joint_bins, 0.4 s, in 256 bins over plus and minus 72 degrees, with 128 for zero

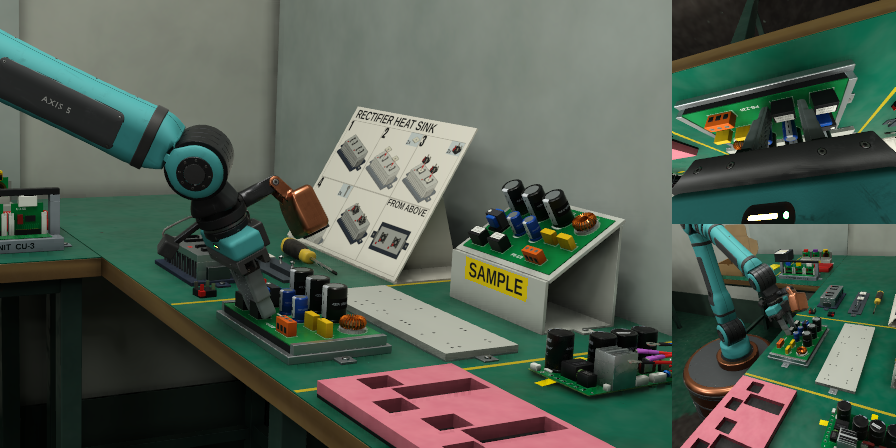R joints 44 -14 128 15 44 -32, 457 -324 42, 40 -14 -91, 34 94 0, 38. Camera -610 -1416 442, 73 66 -18, 67 -74 4

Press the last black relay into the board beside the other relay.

128 128 127 128 129 128 87
